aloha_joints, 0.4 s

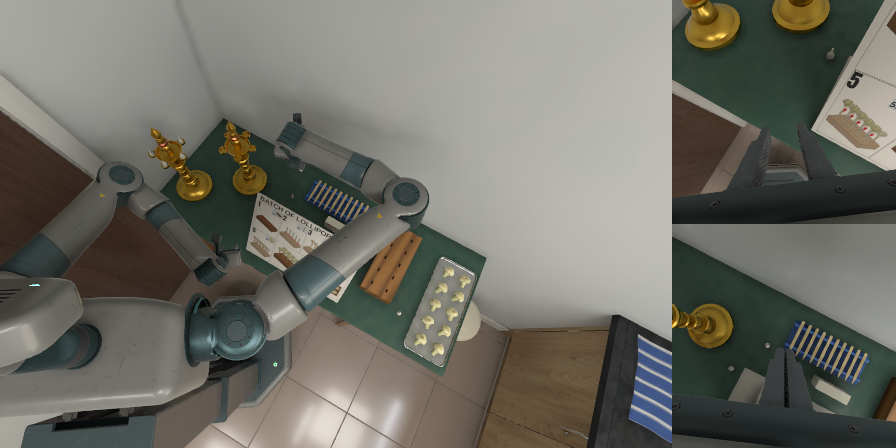R joints 100 60 -108 114 76 -74 71, 603 -363 283, 25 -6 -97, -23 -97 0, 2. L joints 73 -11 -124 119 42 -98 146, 370 -88 86, 50 4 -87, 8 -100 0, 39. Torso joints 849. Base. Camera 51 -370 1227, 33 -10 -94, -6 -99 9
[1.274, -0.192, -2.168, 2.076, 0.731, -1.707, 2.542, 0.30, 1.747, 1.039, -1.886, 1.997, 1.326, -1.291, 1.235, 0.01, 0.849, 0.000, 0.000, 0.000]

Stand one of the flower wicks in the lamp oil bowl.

[1.276, -0.192, -2.166, 2.078, 0.733, -1.709, 2.542, 0.30, 1.780, 0.829, -1.830, 1.879, 1.455, -1.273, 0.947, 0.00, 0.848, 0.000, 0.000, 0.000]
